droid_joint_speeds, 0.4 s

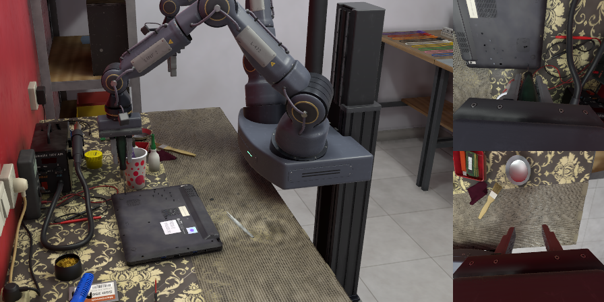R joints 64 4 44 111 -24 61 -10, 341 -379 233, 0 0 -100, 0 -100 0, 50. L joints -31 53 -29 79 4 55 100, 549 98 132, 0 0 -100, 100 1 0, 26. Torso joints 498. Base. Camera 588 1452 747, -22 -89 -41, -97 23 1

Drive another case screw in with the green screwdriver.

[0.00, 0.00, 0.00, 0.00, 0.00, 0.00, 0.00, 0.54, 0.00, 0.01, 0.00, 0.01, 0.00, -0.03, 0.00, 1.00, 0.000, 0.000, 0.000, 0.000]
